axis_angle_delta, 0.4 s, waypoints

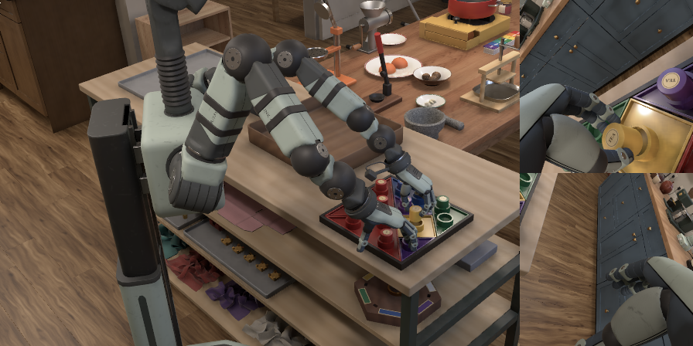R 433 -360 203, 0 0 -100, 100 0 0, 81, tips 13 -10 103, 18 89 104, 3 90 105, -11 90 102. L 593 -86 69, -1 0 -100, -83 56 0, 23, tips 12 -19 105, 20 -55 105, 5 -55 105, -9 -36 47. Base. Camera 130 -1362 1039, 6 85 -53, 99 -12 -9

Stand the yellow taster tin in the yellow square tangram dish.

right position: 0.1 -0.1 -0.1; rotation: -0.71 -0.67 0.22 0.2; thumb: 0.0 0.0 0.0; ring: 0.0 0.0 0.0
left position: 0.1 -0.3 -0.4; rotation: 0.99 -0.10 0.01 1.2; gripper: 0.9; thumb: 0.1 -1.5 -0.3; index: -0.1 0.8 -0.2; middle: 0.0 0.7 -0.3; ring: 0.0 0.0 0.0
base: 0.0 0.0 0.0
